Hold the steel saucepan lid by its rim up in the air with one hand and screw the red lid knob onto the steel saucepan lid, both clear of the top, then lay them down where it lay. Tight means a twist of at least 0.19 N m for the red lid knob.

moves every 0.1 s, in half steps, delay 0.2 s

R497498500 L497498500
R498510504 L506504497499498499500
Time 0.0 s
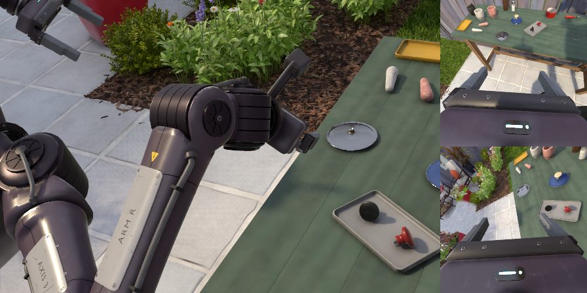C535 R506636458523554581575544450110e448641357 L419636546579560486474512404110e297626552

R504526513 L520514492494496497500
R511550529497500497500 L541528485487490495500
R516574546496500496500 L561542483479482492500
R521586560496502496500e527498510 L573552480471478489500
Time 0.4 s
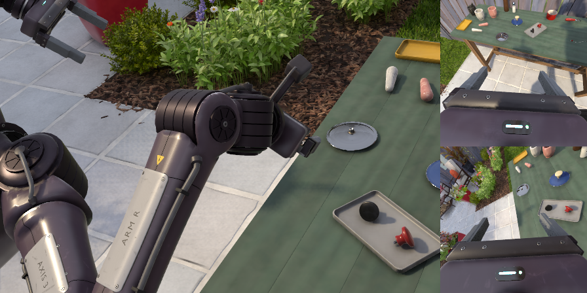C535 R508644463523555580575542449110e448641357 L426640544581557486479506402110e300628553

R525586567494504494460e546492519 L574554479463474488460
R527580574493502493460e563482528 L568552479459472486460
R528574578490502493460e577480540 L566550479456472484460
R529564585489504491460 L564550480455474482500
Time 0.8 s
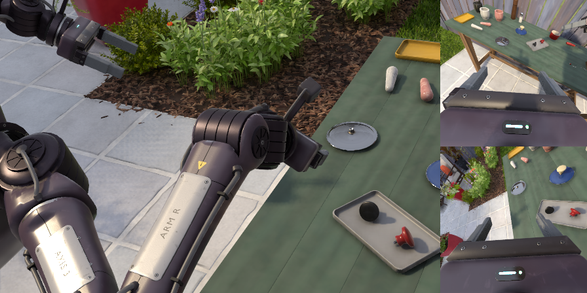C535 R514661476526558577576538447082e457639360 L441651541587548488496483402110e309639555

R532554591489504488465 L564550480452476482460
R535548594487504490500 L563548481451476483460
R536540598486504488500 L563546481449478482460
R536532601485504487500 L563544481451480481460
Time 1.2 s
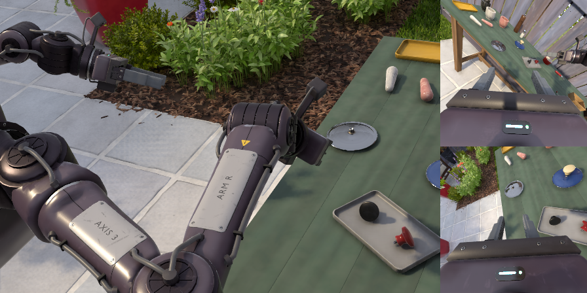C535 R521674496532563571577528442032e477633374 L455662536594533490509449415070e317655552

R536528604483504488500 L563544481451482481500
R537526603483504488500 L565544482451486481500
R537526603483502488500 L571544482451488481500
R539532598485502490500e531488634 L577542482452490482500
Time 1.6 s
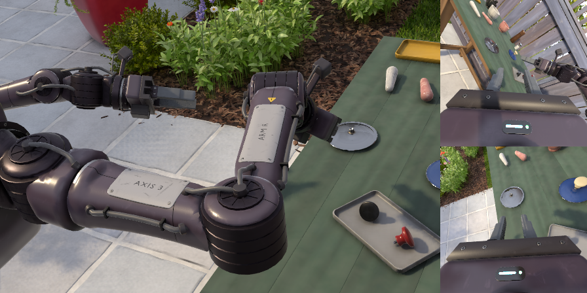C535 R530681518539568562577514438032e493629400 L470672532598516493509420441030e327671544

R539542593485504490500 L580538482455492482500
R535550577489502491500 L574532485466494485500
R524558557493500496500 L568526487476496490500
R515550533 L551516490486498494500
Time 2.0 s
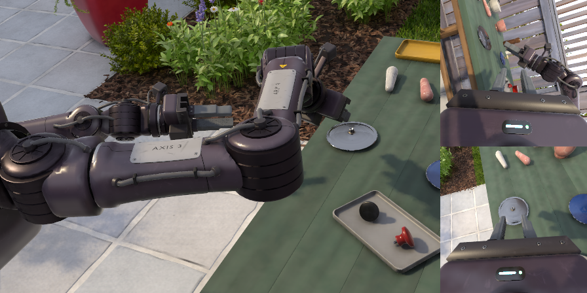C535 R539691538544572554577502436032e498628427 L488681529600503496501405470030e342682533

R507534516 L533508494
R501516507 L516502499
R497504503
L497498500
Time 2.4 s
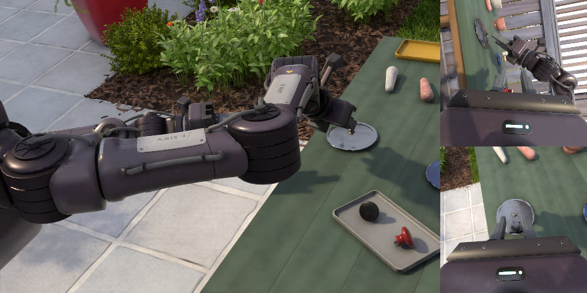C535 R542700543544572553577500436032e498631434 L497684527600500497499403476030e351683528

hold
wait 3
R496494498 L496496498
hold
hold
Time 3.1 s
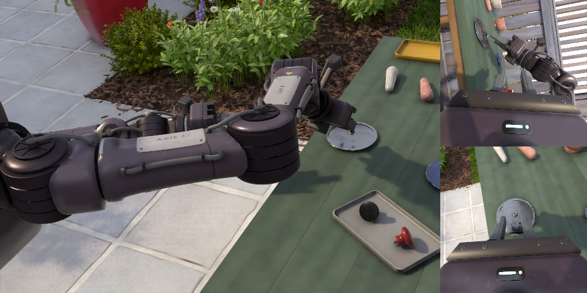C535 R542700543544572553577500436032e498631434 L497684527600500497499403476030e351683528

hold
R506508506500502500496
R514518514
R519524520
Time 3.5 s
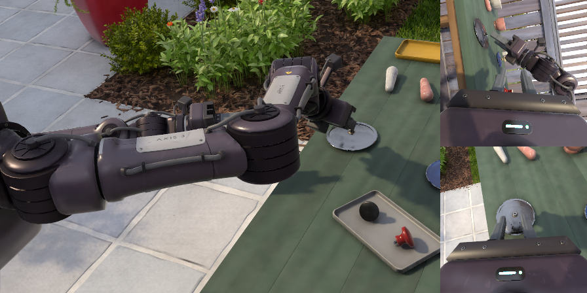C535 R543701544545572553576500435032e498631435 L497684527600500497499403476030e351683528

R518522522
R511520514
R504514504
R500510500 L496496498
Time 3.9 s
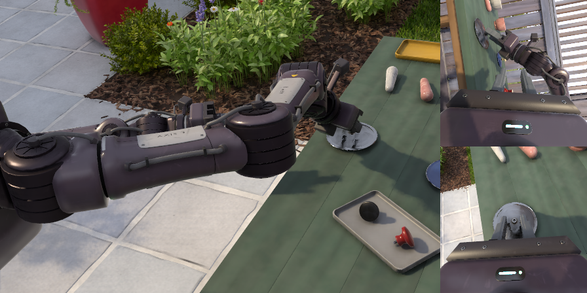C535 R546706548545572553576500435028e496633441 L497684527600500497499403476030e351683528

R497506497500500500472
R496504498
hold
hold
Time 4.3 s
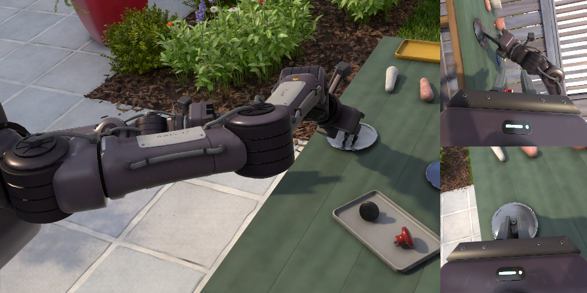C535 R547707548545572553576501435009e496634441 L496684527600500497499403476030e351683528

hold
hold
R496488498
R493466496500498500500
R483432488504494502500
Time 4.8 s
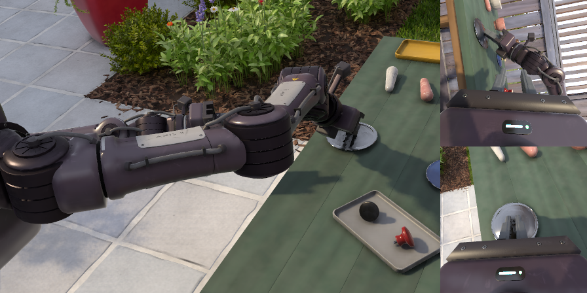C535 R547707548545572553576500435009e496634441 L497684527600500497499403476030e351683528

R469414474510486504500
R454418461514476509500
R443432452520470512500
R433448448522466512500
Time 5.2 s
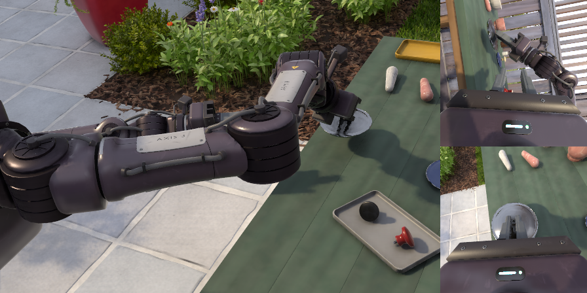C535 R541692543536570561582507444009e498629428 L496683527600500497499403476030e351683528

R432458446522464512500 L500498500
R436464451521468510500 L506496500
R446466458518474510500 L513494499
R460474469513482507500 L524494499
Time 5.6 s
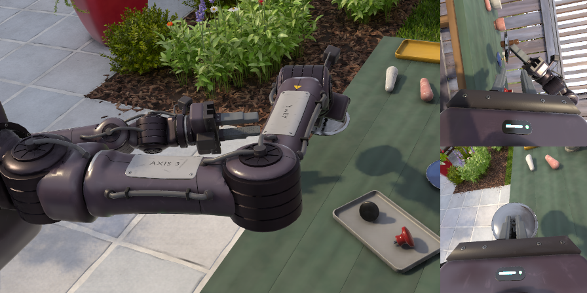C535 R527682532514561578592521467009e495630406 L497683527600500497499403476030e352683528

R475482480507490502500 L535492499
R489490491503496500500 L545488498
R494496497 L550488497
L544490497
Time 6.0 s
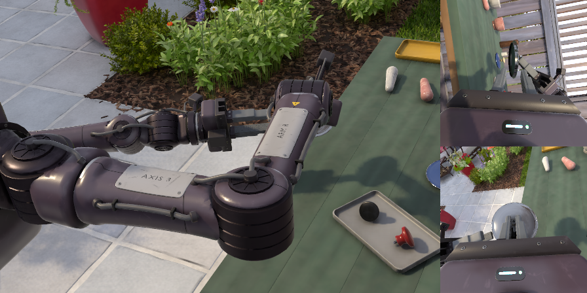C535 R522678527505556583594526477009e493630398 L505682527600500497499403476030e360680526

L531492498
L513492499
L501496499
hold
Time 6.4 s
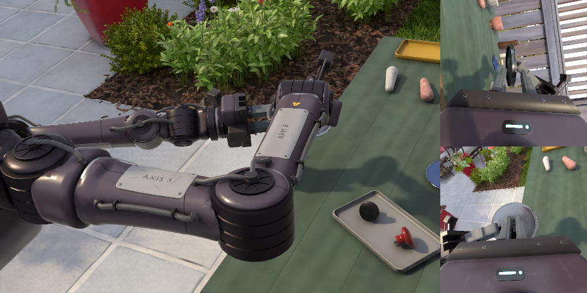C535 R522678527505556583594526477009e493630398 L513681527600500497499403476030e367676523

hold
L492498500500500497492
L490498501499500496470
hold
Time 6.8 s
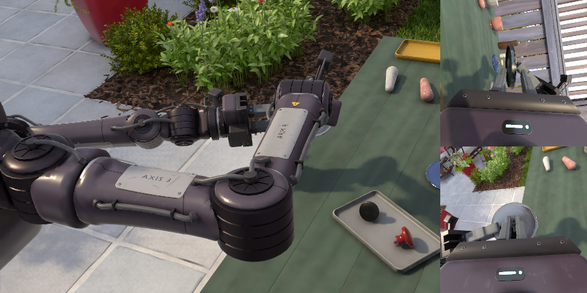C535 R522678527505556583594526477009e493630398 L513681527600499497498403476030e367676523

hold
L496498498
hold
hold
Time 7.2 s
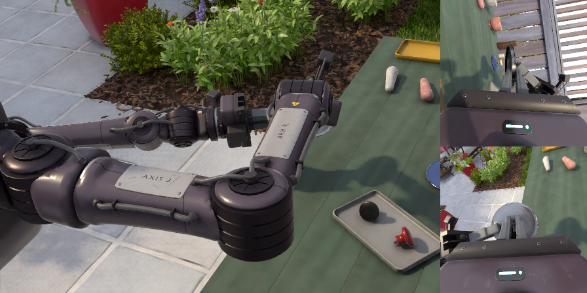C535 R522678527505556583594526477009e493630398 L513681527600498497498403477007e367677523

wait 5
L494498497
hold
hold
hold
R500496500500500500511
hold
hold
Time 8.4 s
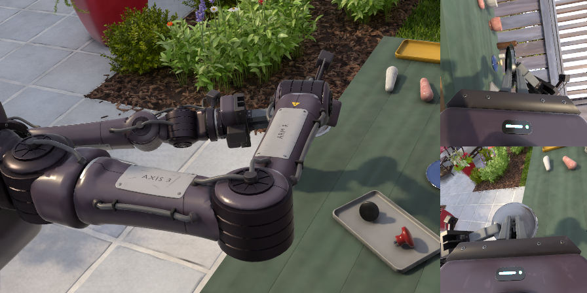C535 R521678527505556582594526477009e493630399 L512681527600498497498403477007e367677523

hold
hold
hold
R497490491
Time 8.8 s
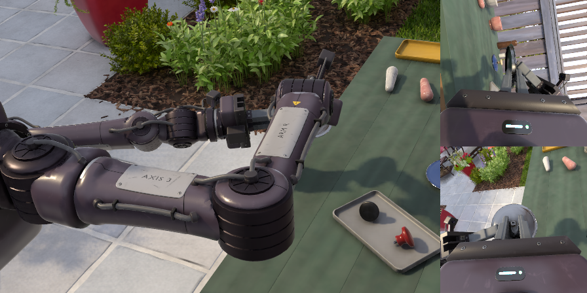C535 R522678527505556582594526477020e493630399 L512681527600498497498403477007e366677523

R500474477 L497496500
R511458454498502504500
R524448424491508511500
R537456406481516521532
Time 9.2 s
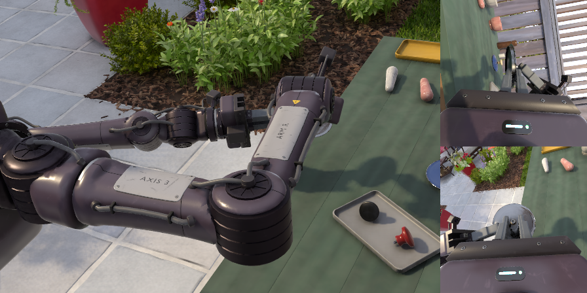C535 R524672520505558582593528475020e491630394 L512681527600498497498403477007e366677523

R545474399471526531500
R549496401464534537500
R550510405460540539500
R540514420464536532500
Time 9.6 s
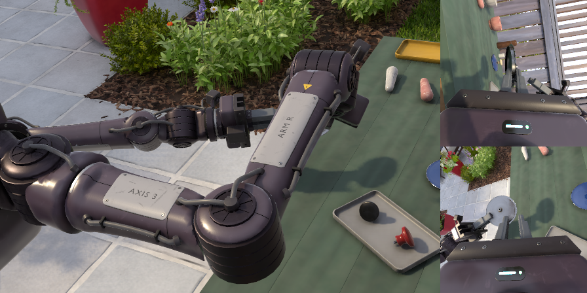C535 R535668498505575566576540449030e489629391 L512681527600498497498403477007e366677523

R522512448474526519500
R512512469483518511500
R510510476486514508500
R512510475487514507500
